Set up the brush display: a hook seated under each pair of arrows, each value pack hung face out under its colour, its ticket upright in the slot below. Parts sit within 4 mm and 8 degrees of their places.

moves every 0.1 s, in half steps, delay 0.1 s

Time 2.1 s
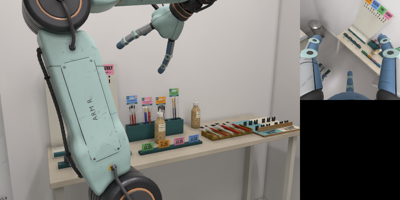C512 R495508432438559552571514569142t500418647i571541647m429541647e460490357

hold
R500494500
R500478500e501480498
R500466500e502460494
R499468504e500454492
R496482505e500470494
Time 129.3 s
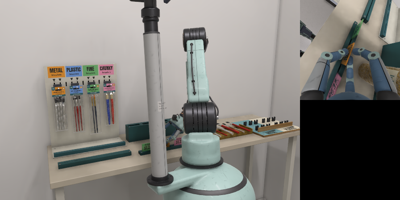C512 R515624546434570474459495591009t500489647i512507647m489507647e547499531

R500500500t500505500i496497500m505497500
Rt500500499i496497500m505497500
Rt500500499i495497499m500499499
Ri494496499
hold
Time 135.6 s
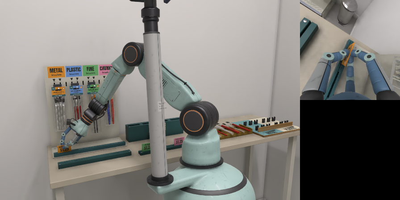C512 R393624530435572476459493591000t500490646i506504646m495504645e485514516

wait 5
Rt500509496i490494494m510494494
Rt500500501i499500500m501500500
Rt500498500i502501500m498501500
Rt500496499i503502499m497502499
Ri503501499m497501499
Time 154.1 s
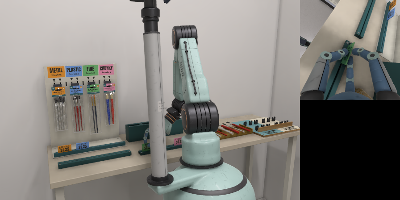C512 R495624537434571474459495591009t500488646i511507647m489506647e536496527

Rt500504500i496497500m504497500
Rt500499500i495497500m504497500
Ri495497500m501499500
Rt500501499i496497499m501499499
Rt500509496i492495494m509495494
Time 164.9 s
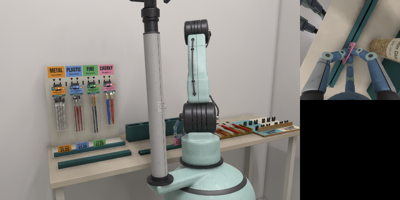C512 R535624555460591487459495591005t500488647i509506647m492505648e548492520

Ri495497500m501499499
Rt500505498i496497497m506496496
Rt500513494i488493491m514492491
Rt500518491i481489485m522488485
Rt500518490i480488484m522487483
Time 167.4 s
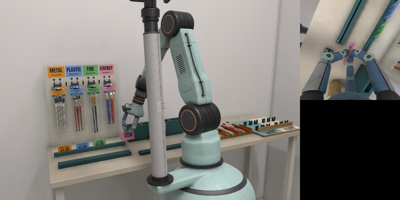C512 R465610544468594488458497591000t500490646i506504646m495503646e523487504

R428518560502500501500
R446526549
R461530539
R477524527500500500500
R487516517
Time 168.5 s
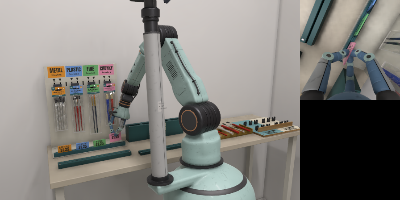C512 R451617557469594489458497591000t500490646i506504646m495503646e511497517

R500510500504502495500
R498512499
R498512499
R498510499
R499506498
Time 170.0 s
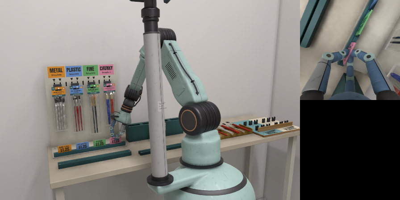C512 R452624557462592487459496591000t500490646i506504646m495503646e510499521

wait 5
R500500500
hold
hold
hold
Rt500510495i488493492m513492491
Rt500502499i498499499m502499499
Rt500498500i501501500m499501500
Rt500496500i504501500m496501500
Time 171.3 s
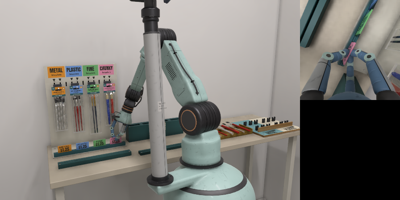C512 R452624557462592487459496591004t500488647i507505647m494505647e510499521

Rt500496500i504502500m496502500
Rm497501500
Rt500499500i503502500m496502500
Rt500501500
Rt500501500i502501500m497501500
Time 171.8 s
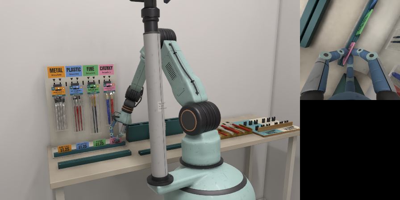C512 R452624557462592487459496591012t500485647i512507646m489507646e510500521

hold
hold
R504480501t500491500i508505500m491505500
R508460500t500479500i519510500m481511500
R519448491t500474500i523513500m477513500
R530444477502500501500t500481500
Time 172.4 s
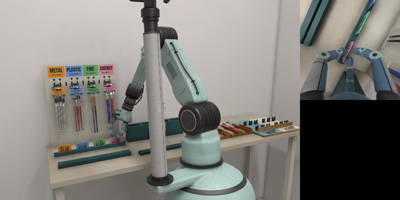C512 R453618557462592487459496591040t500471647i524514647m476514647e514496517

R543446461503500503500
R551450448503500503500
R550450444503500503500
R546450445503500503500
R539454451501500502500
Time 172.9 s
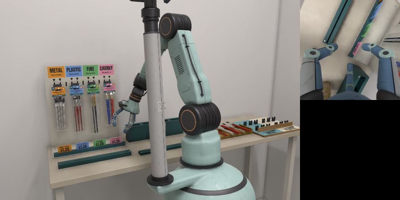C512 R465603545459591490460491591069t500457647i537521646m463521647e528484498

R532464462501500502500
R523476473
R514484481
R507490490
hold
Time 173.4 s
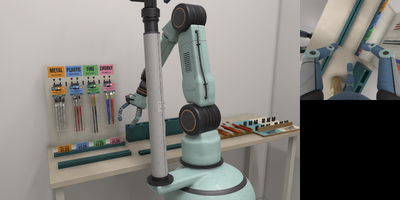C512 R472596536458590492460489591069t500457647i537521646m463521647e536481488

hold
hold
hold
hold
hold
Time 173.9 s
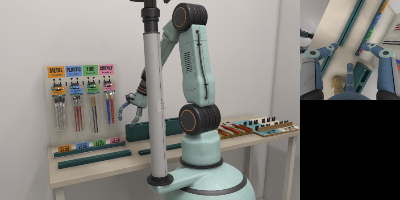C512 R472595536458590491460490591069t500457647i537521646m463521647e536481488

hold
hold
hold
hold
hold
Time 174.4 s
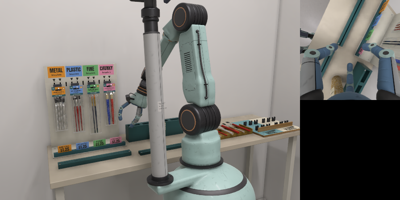C512 R472595536458590491460490591069t500457647i537521646m463521647e536481488

done
